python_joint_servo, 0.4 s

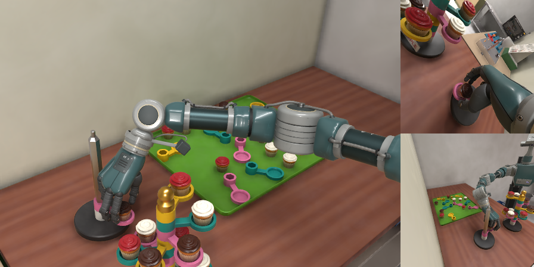R joints 77 36 -70 47 105 -70 -69, 705 -228 74, 10 -4 -99, 34 94 0, 51, tips 15 14 124, 24 79 125, 6 80 125, -10 41 64, -22 41 57. Torso joints 623. Base. Camera 430 473 778, 13 -82 -56, -98 -18 4
arm.servo_j([1.347, 0.627, -1.214, 0.815, 1.824, -1.230, -1.203])
arm.gripper.move(0.051)
arm.move_thumb(0.015, 0.014, 0.124)
arm.move_index(0.024, 0.079, 0.125)
arm.move_middle(0.006, 0.080, 0.125)
arm.move_ring(-0.010, 0.041, 0.064)
arm.move_little(-0.022, 0.041, 0.057)
torso.move(0.623)
base.move(0.000, 0.000, 0.000)

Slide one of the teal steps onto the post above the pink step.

arm.servo_j([1.381, 0.659, -1.204, 0.868, 1.812, -1.262, -1.140])
arm.move_index(0.024, 0.080, 0.125)
arm.move_middle(0.006, 0.079, 0.125)
arm.move_ring(-0.010, 0.040, 0.065)
arm.move_little(-0.022, 0.039, 0.059)
